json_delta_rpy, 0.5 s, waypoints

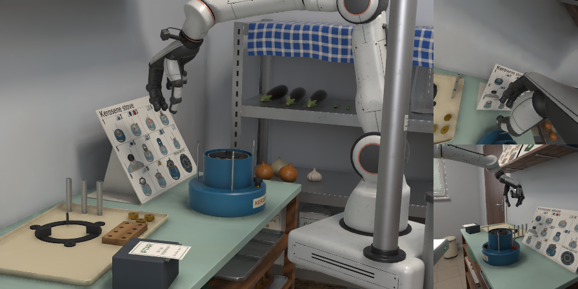R 649 148 298, 0 -2 -100, 100 -9 0, 33, tips 21 39 176, 34 93 178, 9 93 178, -14 57 94, -31 55 85. Base. Camera -789 1433 607, 68 -70 -21, -72 -70 2

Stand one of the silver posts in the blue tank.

{"arm": {"position": {"x": 63.4, "y": 92.0, "z": -60.5}, "rotation": {"roll": 0.4, "pitch": -0.9, "yaw": -1.0}, "grip": 0.21, "thumb": {"thumb_x": 0.0, "thumb_y": 3.7, "thumb_z": -0.2}, "index": {"index_x": 0.0, "index_y": -3.9, "index_z": -0.2}, "middle": {"middle_x": 0.0, "middle_y": -1.6, "middle_z": 0.0}, "ring": {"ring_x": 0.0, "ring_y": 0.0, "ring_z": -1.0}, "little": {"little_x": 1.1, "little_y": 0.0, "little_z": -1.3}}, "base": {"forward": 0.1, "left": -0.1, "turn_left": 0.0}}
